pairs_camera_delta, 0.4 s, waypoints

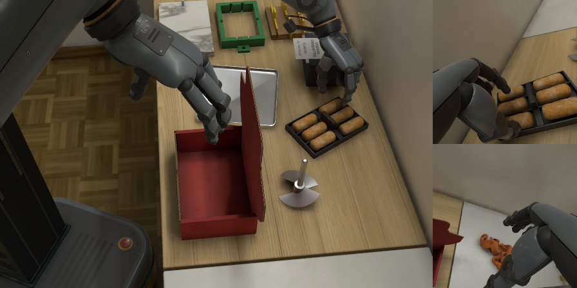R -49 -52 672, 0 62 79, 93 28 -22, 96, tips 17 -13 122, 29 106 123, 6 107 125, -18 107 121. L 273 -116 1212, -4 80 60, -71 -45 55, 30, tips 17 -15 124, 26 -78 125, 6 -44 75, -13 -40 66. Base. Camera 1774, -1 -61 -79

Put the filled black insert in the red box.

R: position x=+1 y=+1 z=+0 | L: position x=-11 y=+30 z=-24 rotation rx=+12.5 ry=+2.7 rz=-1.0 grip=+6 thumb thumb_x=+0 thumb_y=+5 thumb_z=+0 index index_x=+0 index_y=-3 index_z=+0 middle middle_x=+0 middle_y=+0 middle_z=+0 ring ring_x=+0 ring_y=+0 ring_z=+0 | base forward=+0 left=+0 turn_left=+0.0
